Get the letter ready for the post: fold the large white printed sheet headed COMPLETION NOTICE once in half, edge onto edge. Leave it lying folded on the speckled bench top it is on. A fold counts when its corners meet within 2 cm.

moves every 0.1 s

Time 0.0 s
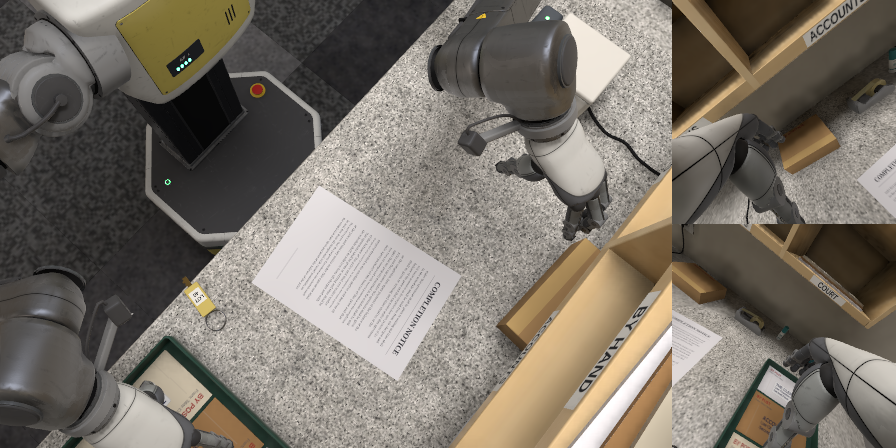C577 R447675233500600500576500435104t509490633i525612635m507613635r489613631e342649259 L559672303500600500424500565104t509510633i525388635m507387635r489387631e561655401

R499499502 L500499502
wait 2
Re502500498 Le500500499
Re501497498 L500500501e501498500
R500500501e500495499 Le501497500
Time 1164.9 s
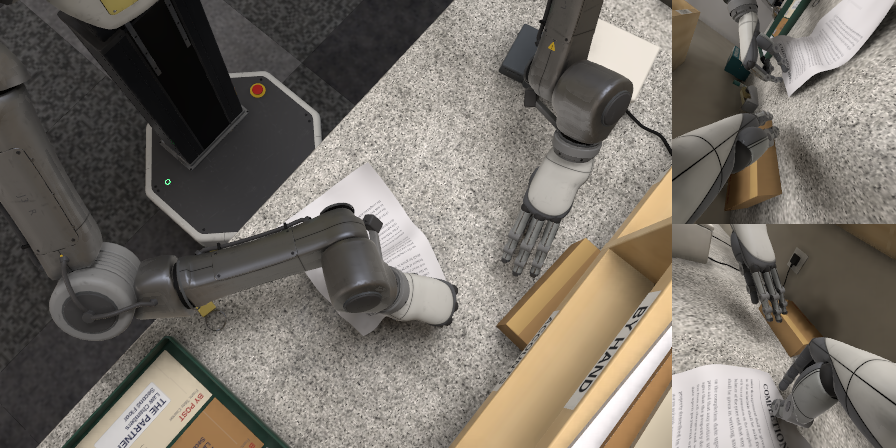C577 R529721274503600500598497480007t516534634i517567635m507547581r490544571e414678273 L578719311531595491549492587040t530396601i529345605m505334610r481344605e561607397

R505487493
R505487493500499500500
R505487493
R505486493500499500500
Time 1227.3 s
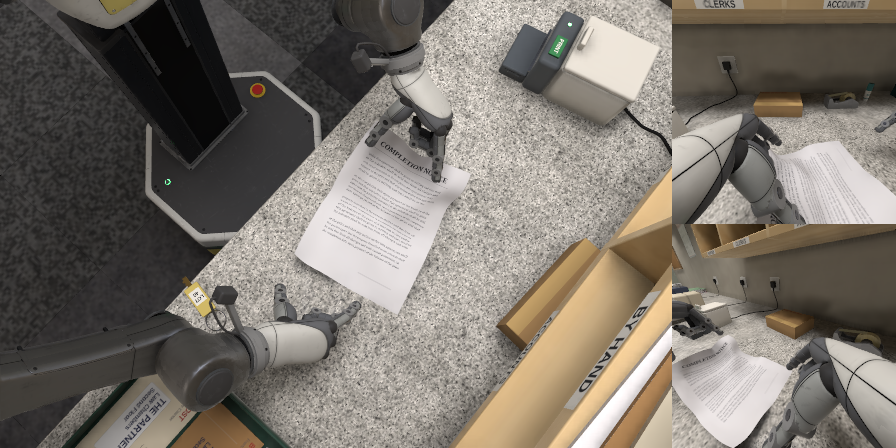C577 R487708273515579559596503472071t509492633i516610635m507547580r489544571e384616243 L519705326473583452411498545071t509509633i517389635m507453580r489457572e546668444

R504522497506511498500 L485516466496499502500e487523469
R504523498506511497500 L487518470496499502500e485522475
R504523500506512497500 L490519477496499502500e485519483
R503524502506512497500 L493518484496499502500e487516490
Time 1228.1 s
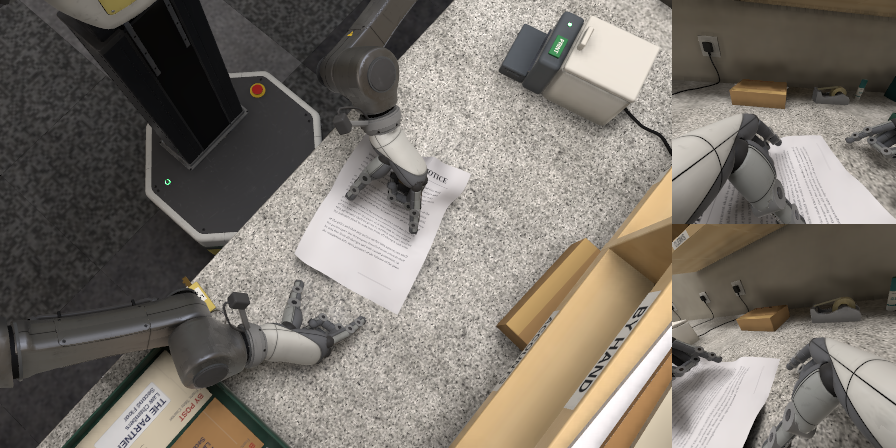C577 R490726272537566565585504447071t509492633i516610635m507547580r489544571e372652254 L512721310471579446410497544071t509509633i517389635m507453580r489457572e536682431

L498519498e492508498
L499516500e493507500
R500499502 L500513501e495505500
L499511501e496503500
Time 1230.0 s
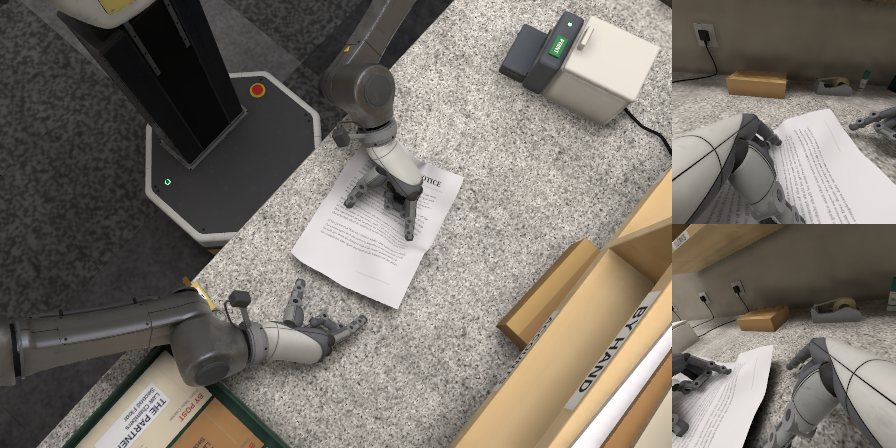C577 R491726273538567564585504447071t509492633i516610635m507547580r489544571e372653254 L511730309470579446410497544071t509509633i516389635m507453580r489457572e532686431

hold
Lt501495501
hold
hold
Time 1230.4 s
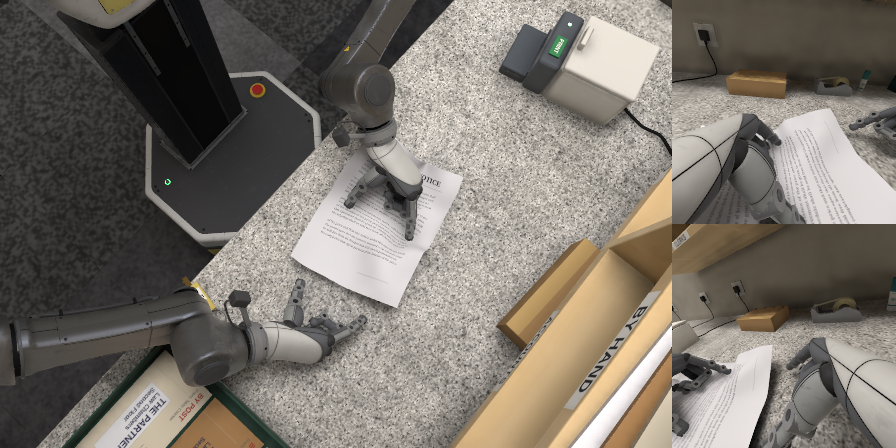C577 R491726273538567564585504447071t509492633i516610635m507547580r489544571e372653254 L511730309470579446410497544070t509508633i516389635m507453580r489457572e532686431

hold
Li500501500
hold
hold
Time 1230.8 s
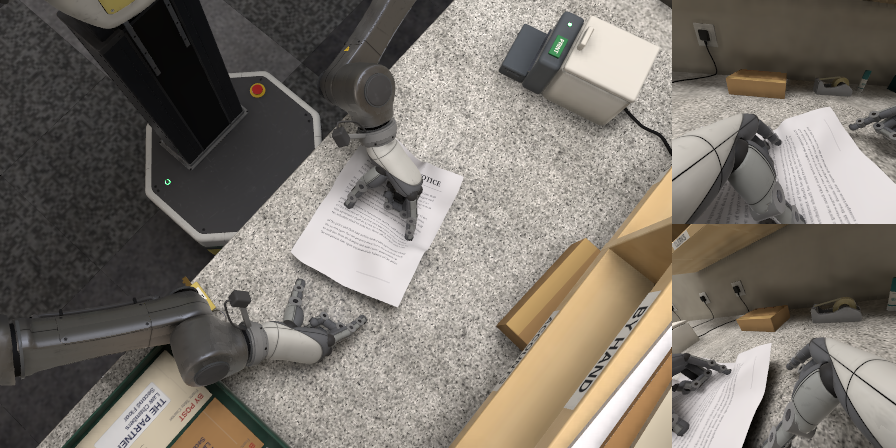C577 R491726273538567564585504447071t509492633i516610635m507547580r489544571e372653254 L511730309470579446410497544070t509508633i516390634m507453580r489457572e532686431

Li500501500
Li500503501
Li500504501
Li500505501
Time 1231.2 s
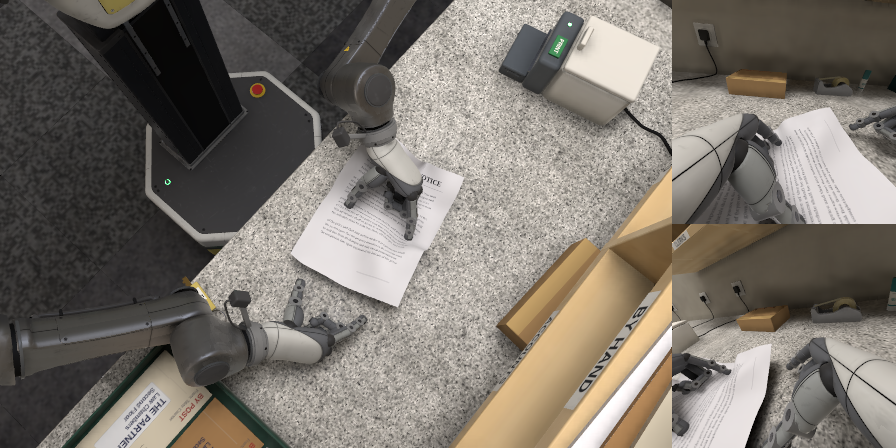C577 R491726273538567564585504447071t509492633i516610635m507547580r489544571e372653254 L511730309470579446410497544069t509508633i516391635m507453580r489457572e532686431

Li500506501
L500501501i500506501
Li500506502
Li500506502
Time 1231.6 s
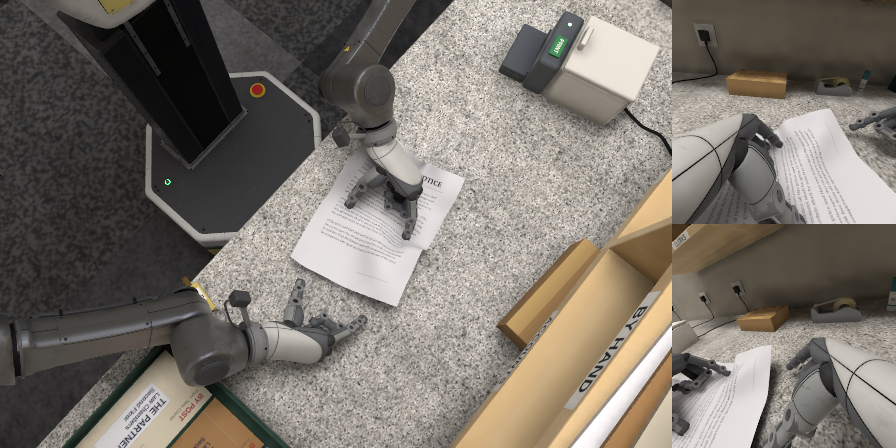C577 R491726273538567564585504447071t509492633i516610635m507547580r489544571e372653254 L511730309471579446410497544067t509507633i517395636m507453580r489457572e532686431

Li499507501
Li499506501
hold
hold
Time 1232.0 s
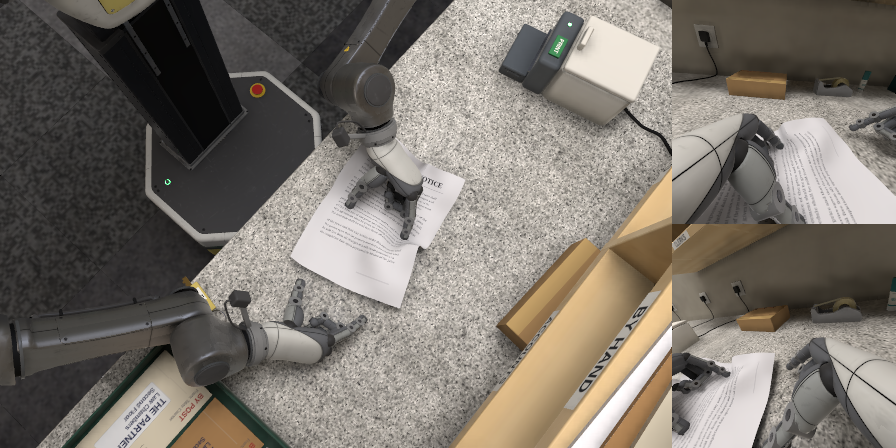C577 R491726273538567564585504447071t509492633i516610635m507547580r489544571e372653254 L511730309471579446410497544065t509507633i517398637m507453580r489457572e532686431

hold
Li499503500
hold
Li499502500
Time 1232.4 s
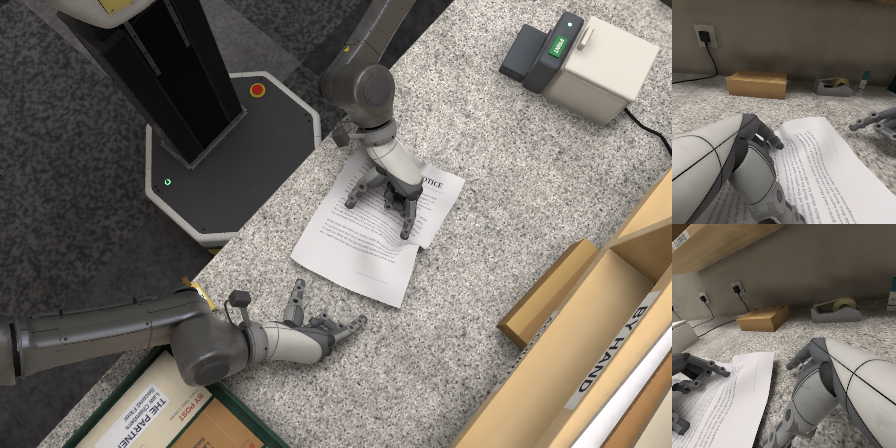C577 R491726273538567564585504447071t509492633i516610635m507547580r489544571e372653254 L511730309471579446410497544065t509507633i517398637m507453580r489457572e532686431

hold
hold
hold
Li499503501
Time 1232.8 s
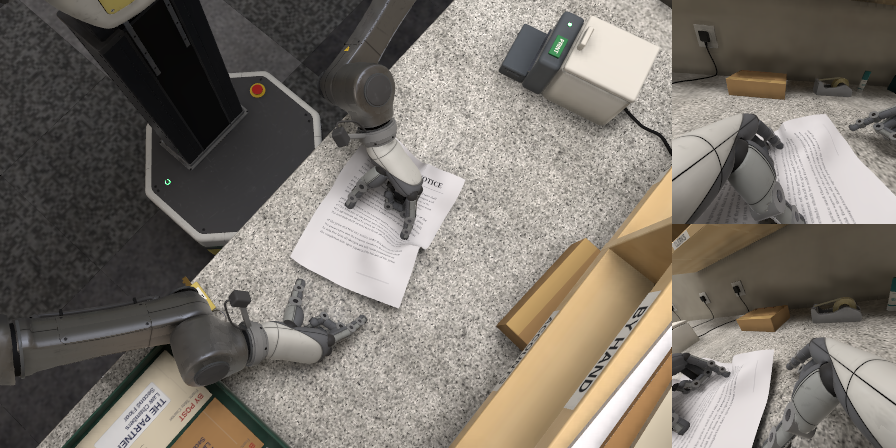C577 R491726273538567564585504447071t509492633i516610635m507547580r489544571e372653254 L511730309471579446410497544065t509507633i517398637m507453580r489457572e532686431

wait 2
Li499502500
Li499501500
Li499500499
Li499499499
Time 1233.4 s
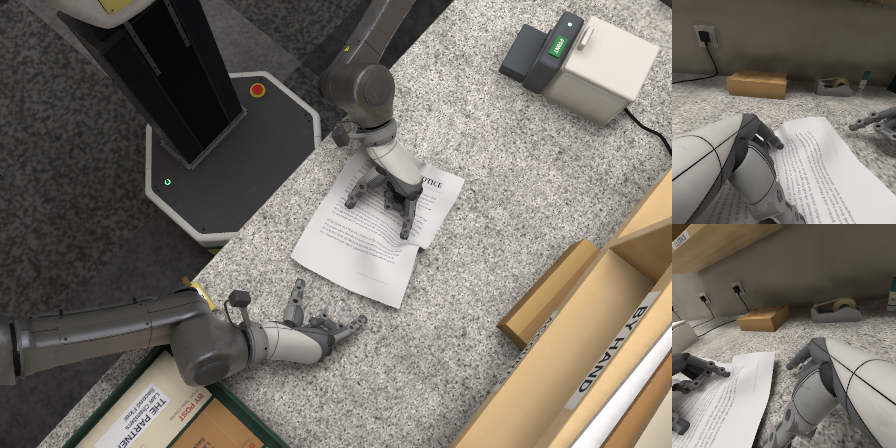C577 R491726273538567564585504447071t509492633i516610635m507547580r489544571e372653254 L511730309471579446410497544065t509507633i517398637m507453580r489457572e532686431

hold
hold
hold
Li498501500
hold
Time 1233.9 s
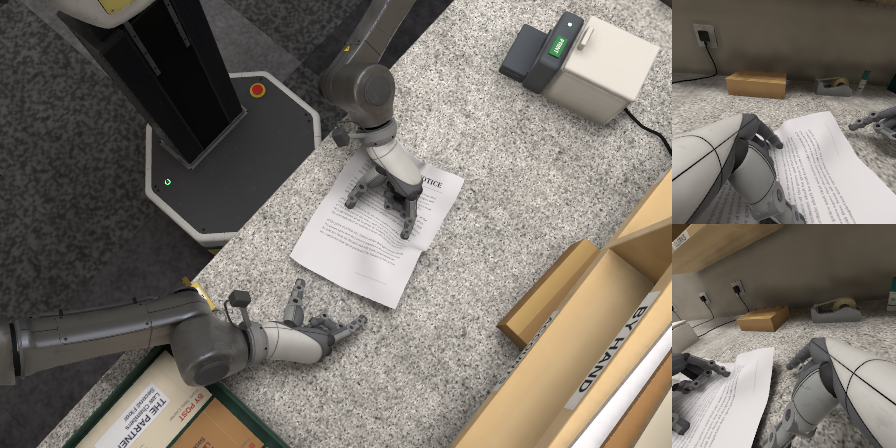C577 R491726273538567564585504447071t509492633i516610635m507547580r489544571e372653254 L511730309471579446410497544065t509507633i516397636m507453580r489457572e532686431

Li499502501
Li499503501
hold
hold
